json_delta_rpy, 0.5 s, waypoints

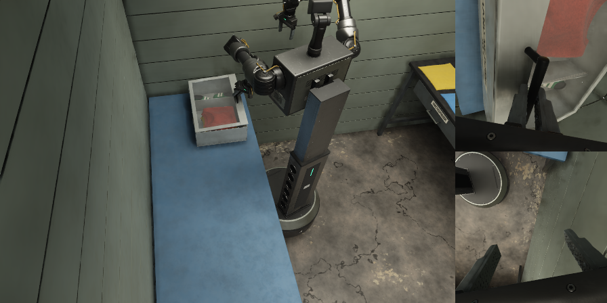R 498 -187 522, 1 0 -100, 99 10 1, 91. L 474 175 194, 41 38 -83, 29 81 51, 11. Base. Camera -953 1028 1772, 53 -29 -80, -48 -88 0

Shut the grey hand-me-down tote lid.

{"right": {"position": {"x": 1.4, "y": 1.7, "z": -0.3}, "rotation": {"roll": -0.1, "pitch": 0.0, "yaw": -0.2}}, "left": {"position": {"x": 0.0, "y": 0.2, "z": -3.8}, "rotation": {"roll": -0.5, "pitch": 0.1, "yaw": -0.3}, "grip": 0.08}}
